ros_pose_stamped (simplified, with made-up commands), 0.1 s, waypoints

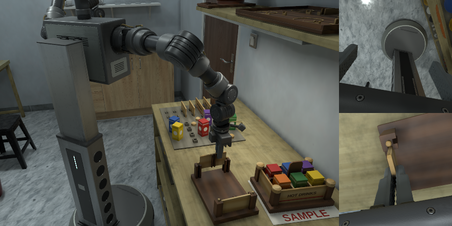R 5 -696 123, 0 0 -100, -74 -68 0, 5. L 338 189 421, 0 0 -100, 0 -100 0, 110. Base. Camera -850 -935 770, 78 43 -46, 47 -88 -2
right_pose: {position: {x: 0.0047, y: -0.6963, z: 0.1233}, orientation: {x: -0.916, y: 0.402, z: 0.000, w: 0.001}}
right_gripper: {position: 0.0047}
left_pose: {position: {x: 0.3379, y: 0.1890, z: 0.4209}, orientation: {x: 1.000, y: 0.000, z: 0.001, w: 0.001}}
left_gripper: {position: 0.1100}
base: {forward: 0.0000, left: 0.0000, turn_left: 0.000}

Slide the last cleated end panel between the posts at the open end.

right_pose: {position: {x: 0.0042, y: -0.6962, z: 0.0880}, orientation: {x: -0.918, y: 0.397, z: 0.000, w: 0.001}}
right_gripper: {position: 0.0000}
left_pose: {position: {x: 0.3380, y: 0.1889, z: 0.4209}, orientation: {x: 1.000, y: 0.005, z: 0.003, w: 0.002}}
base: {forward: 0.0000, left: 0.0000, turn_left: 0.001}
